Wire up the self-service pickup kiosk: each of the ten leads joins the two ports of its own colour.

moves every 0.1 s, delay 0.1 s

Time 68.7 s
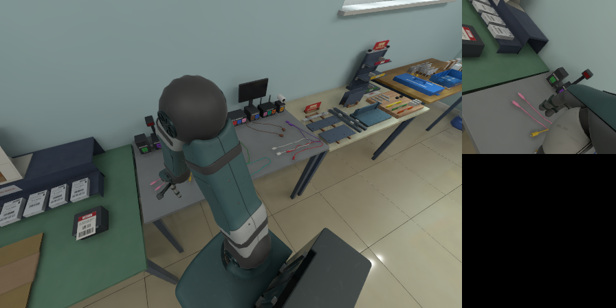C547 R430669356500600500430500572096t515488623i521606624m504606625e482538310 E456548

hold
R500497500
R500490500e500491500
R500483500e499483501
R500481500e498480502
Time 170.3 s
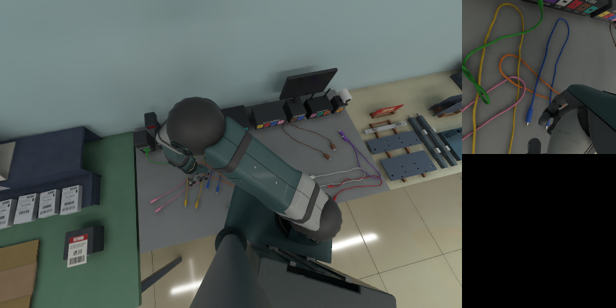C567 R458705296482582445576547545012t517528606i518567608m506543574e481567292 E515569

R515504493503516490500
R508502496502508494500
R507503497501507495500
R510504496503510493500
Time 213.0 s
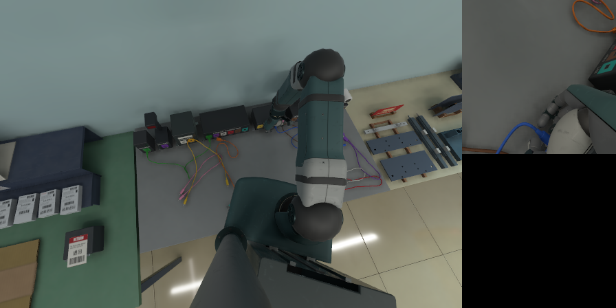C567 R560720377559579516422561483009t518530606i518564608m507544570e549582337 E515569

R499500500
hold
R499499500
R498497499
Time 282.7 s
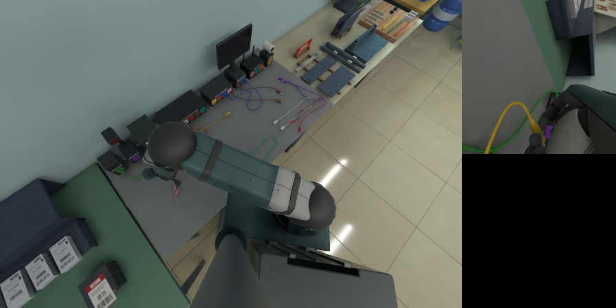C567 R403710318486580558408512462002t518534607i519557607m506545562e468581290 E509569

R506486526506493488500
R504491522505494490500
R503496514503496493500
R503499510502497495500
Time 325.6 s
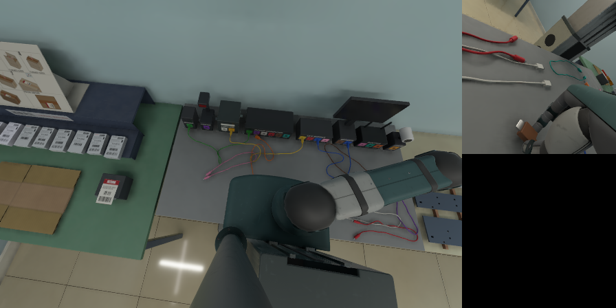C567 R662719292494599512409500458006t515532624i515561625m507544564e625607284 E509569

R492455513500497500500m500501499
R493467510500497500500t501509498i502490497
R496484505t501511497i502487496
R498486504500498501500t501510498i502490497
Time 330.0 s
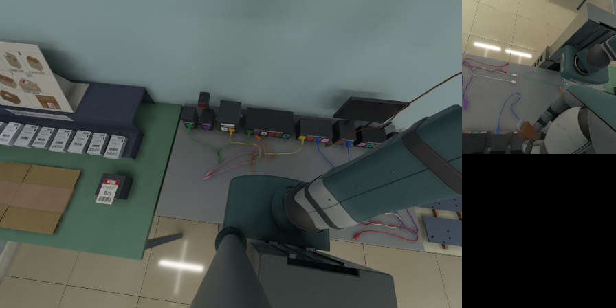C567 R640563325538583541443556441006t516532624i515561625m507545563e562530276 E509569

hold
R500500500
hold
hold
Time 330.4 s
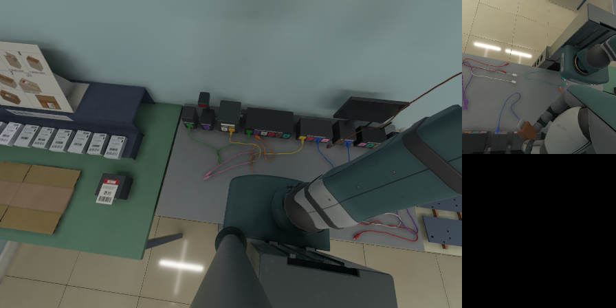C567 R640563325538583541442556441006t516532624i515561625m507545563e562530276 E509569

hold
hold
hold
hold
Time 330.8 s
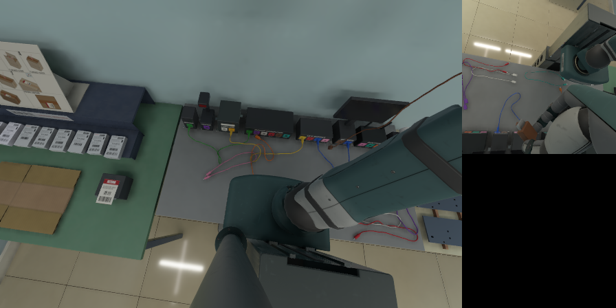C567 R640563325538583541442556441006t516532624i515561625m507545563e562530276 E509569

hold
hold
hold
hold
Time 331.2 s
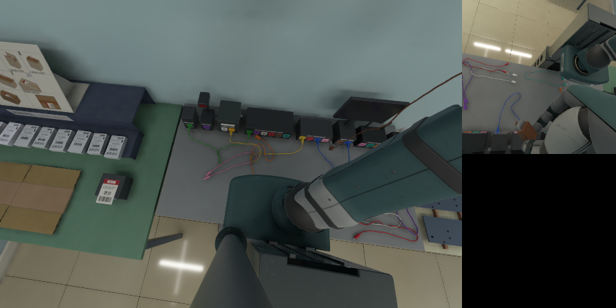C567 R640563325538583541442556441006t516532624i515561625m507545563e562530276 E509569

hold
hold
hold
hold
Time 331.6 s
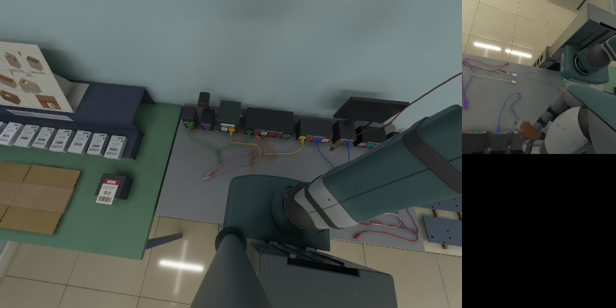C567 R640563325538583541442556441006t516532624i515561625m507545563e562530276 E509569

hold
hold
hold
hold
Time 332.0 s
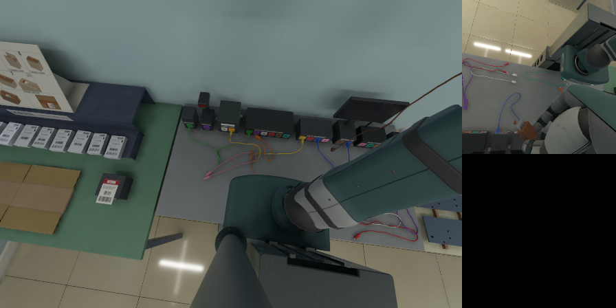C567 R640563325538583541442556441006t516532624i515561625m507545563e562530276 E509569

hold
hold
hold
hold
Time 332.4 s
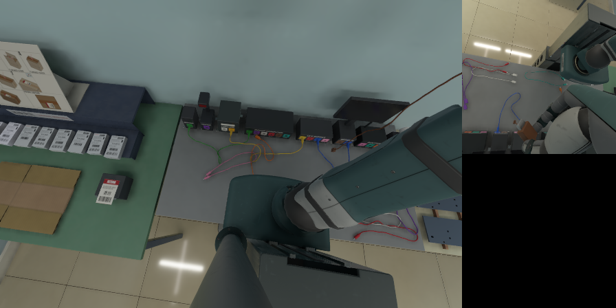C567 R640563325538583541442556441006t516532624i515561625m507545563e562530276 E509569

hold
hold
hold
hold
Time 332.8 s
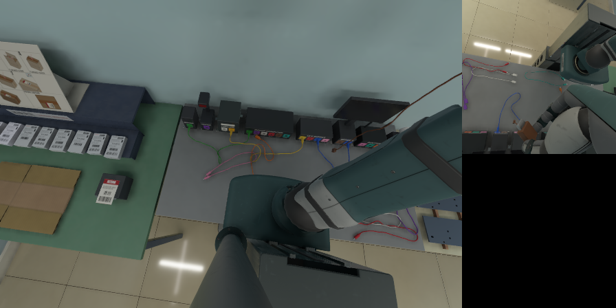C567 R640563325538583541442556441006t516532624i515561625m507545563e562530276 E509569

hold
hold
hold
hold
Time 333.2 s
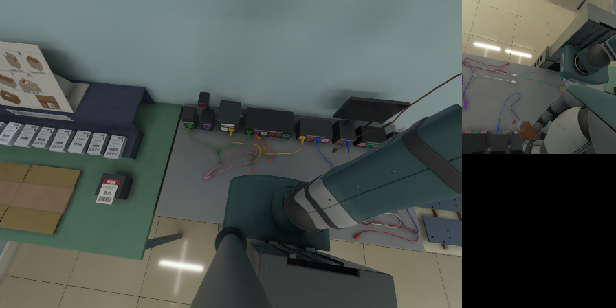C567 R640563325538583541442556441006t516532624i515561625m507545563e562530276 E509569

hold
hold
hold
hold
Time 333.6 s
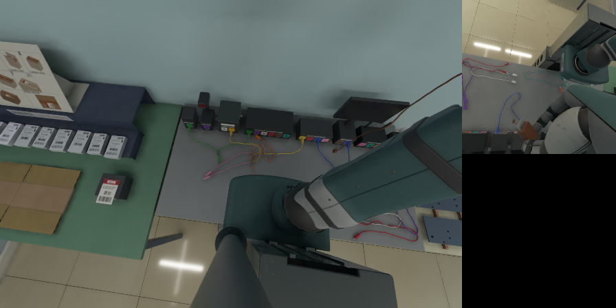C567 R640563325538583541442556441006t516532624i515561625m507545563e562530276 E509569

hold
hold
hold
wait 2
R514500492503496497500t501517495
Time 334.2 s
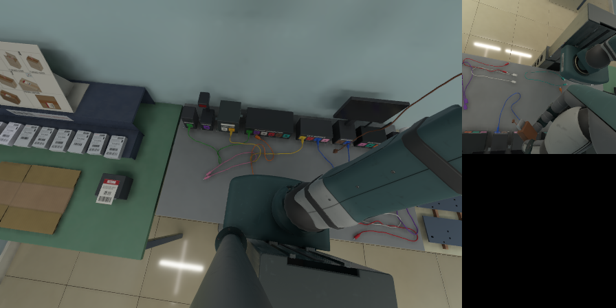C567 R640563325538583541442556441006t516532624i515561625m507545563e562530276 E509569

R528501482505492493500t501516495i503483493
R541501474506488489500t501515496i503484494
R546501470505486486500t501514496
R549502469504485484500i502486495
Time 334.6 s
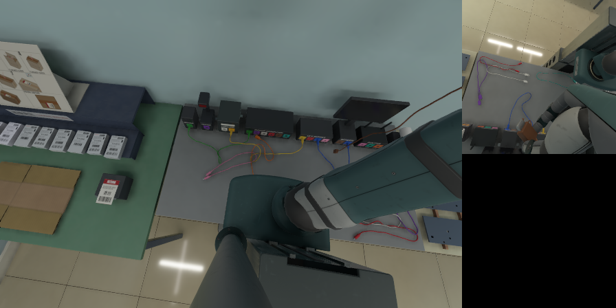C567 R649563319541577549454564439007t515531624i516560625m507545563e563530274 E509569

R551503469502485483500t502514496
R551507469499484483500i502487496
R550513469497484483500
R545524471496486484500
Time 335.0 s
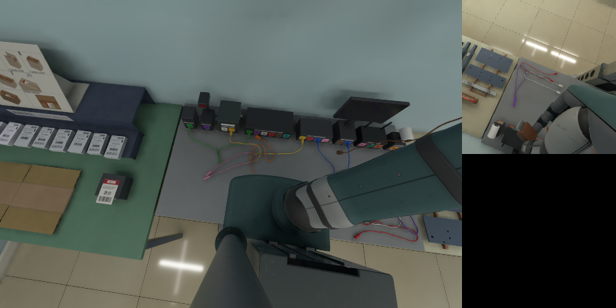C567 R670564308544566561483572433007t515531624i516560625m507545563e566530271 E509569

R539534474495488486500
R528545481496491490500
R518549487497494493500
R508536493
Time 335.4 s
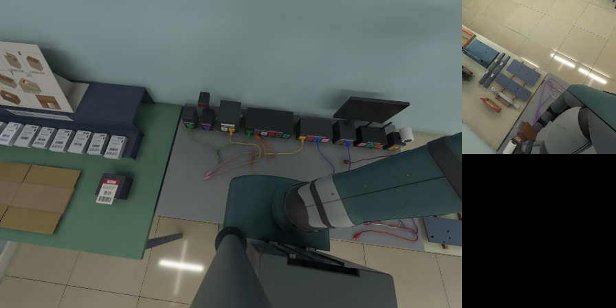C567 R685577299545562565508569428007t516531624i516561625m507545563e569531269 E509569

R502520496
R500517498500500499500
R499526499t501509497i501491497
R498540501499498499500t501505498i501494498
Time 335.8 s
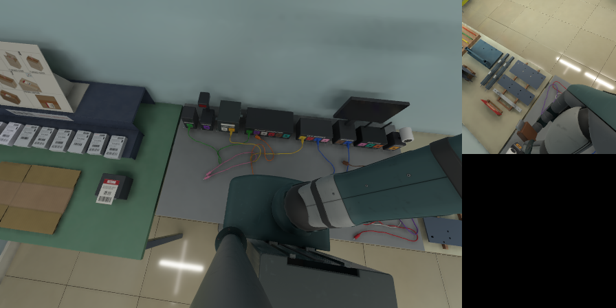C567 R687589297545561565513568428007t516531624i516561625m507545563e570531268 E509569

R495550502499497499500m500500501
R492556504498495498500t501506499m500500502
R489556505497493497500t501508498i501493498
R485552507496490496500t501509498i501492498m499500500
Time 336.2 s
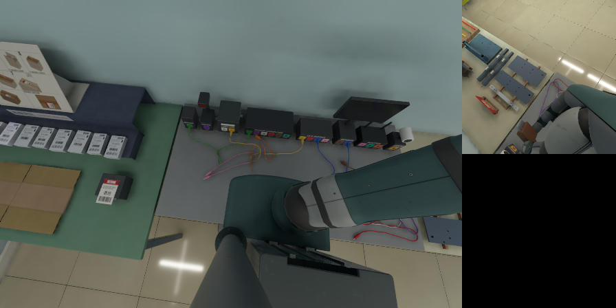C567 R686605298544561566516567427008t516530624i516561625m507545563e572532269 E509569

R483545507496489495500t501511497i501490497m500500499
R488527505t501512497i501489497
R494513502499497499500t502513497i502488496
R493516504498495498500i502487496
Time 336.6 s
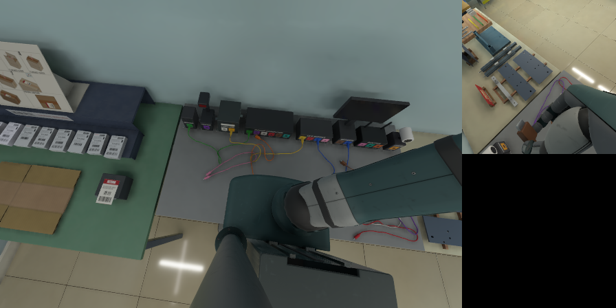C567 R680626301538562568530562427007t516531624i515561625m507545563e573533270 E509569

R486529507496490496500t501509498i501491497m500500499
R479541511494486494500t500505498i501494498
R476546513494484493500m500500501
R475549513493484492500t500507498i501493498
